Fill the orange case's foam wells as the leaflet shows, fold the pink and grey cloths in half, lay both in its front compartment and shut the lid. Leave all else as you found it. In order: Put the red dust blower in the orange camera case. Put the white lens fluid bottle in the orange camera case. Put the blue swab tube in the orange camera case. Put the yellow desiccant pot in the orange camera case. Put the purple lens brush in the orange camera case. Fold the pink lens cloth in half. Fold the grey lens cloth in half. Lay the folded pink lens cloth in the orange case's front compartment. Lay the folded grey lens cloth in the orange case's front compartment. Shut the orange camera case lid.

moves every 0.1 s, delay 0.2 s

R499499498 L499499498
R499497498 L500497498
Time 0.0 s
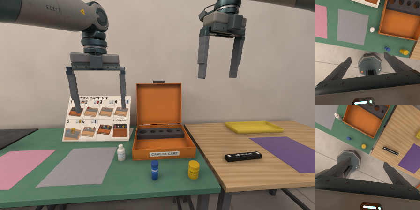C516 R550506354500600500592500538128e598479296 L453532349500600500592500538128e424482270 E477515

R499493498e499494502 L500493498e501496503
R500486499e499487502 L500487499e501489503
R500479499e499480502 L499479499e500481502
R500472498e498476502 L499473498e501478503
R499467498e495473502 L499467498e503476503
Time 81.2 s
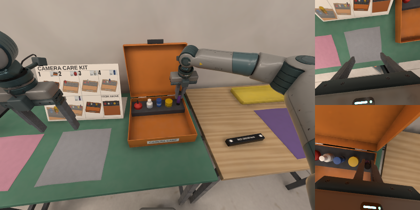C544 R531618388498598520600500510020e603547328 L415589313500600500600500510100e344519265 E500544

hold
L502499499
R502499499
L503498499
L502498499
hold
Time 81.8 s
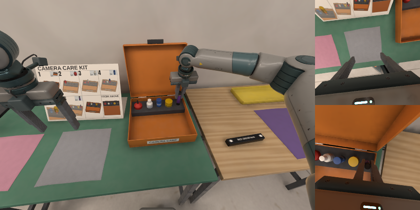C544 R531618388498598520600500510020e603547328 L415589313500600500600500510100e344519266 E500544

hold
R501506498
R501512497
R501518497
R501519498
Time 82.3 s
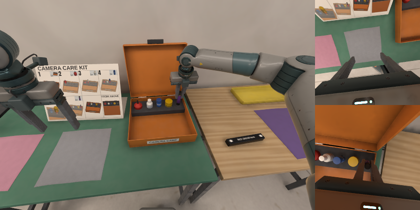C544 R531619388498598520600500510020e604548328 L415589313500600500600500510100e344518266 E500544

R501520499
R501518499
R501511499
R501505499
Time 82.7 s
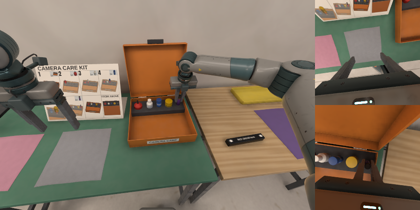C544 R531626388498598520600500510020e603552328 L415589313500600500600500510100e344518266 E500544

hold
hold
hold
R501499499500500500510 L500502503500495500497
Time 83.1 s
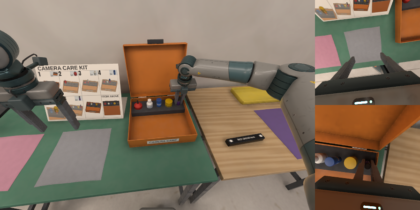C544 R531628388498598520600500510020e604553328 L415589313500600500600500510100e344518266 E500544

R501497499500500500506 L500506507500490500500
R501485499 L499510513499485500497
R500469499 L499512516499481499497
R499451498 L498514518499479499497
R497442496499502501500 L498514519500478499497e503509513
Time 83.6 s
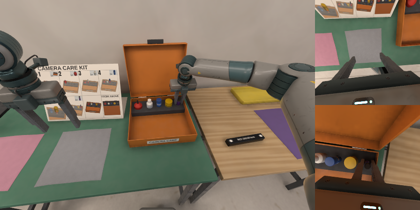C544 R531626388498598520600500510026e604550328 L415592316500600499598500522094e345519268 E500544

R489451490499509501500 L499514519500478499497
R480469484498516502503 L499513519500478499497
R472487480497521503500 L498514519499478499497
R471497479497523503500 L498514519499478499497
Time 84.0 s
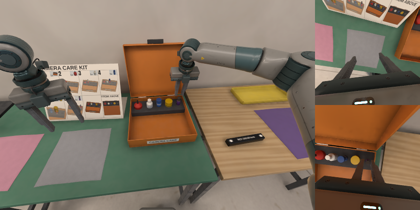C544 R529608386498598520600501504028e602541328 L414597323502600498588499547088e346521272 E500544

R470502478497523503500 L499514520499478499497
R470504478497523503504 L499514519500478499497
R470504478497523503500 L499514519500478499497
R470504478497523504500 L498514519500478499497
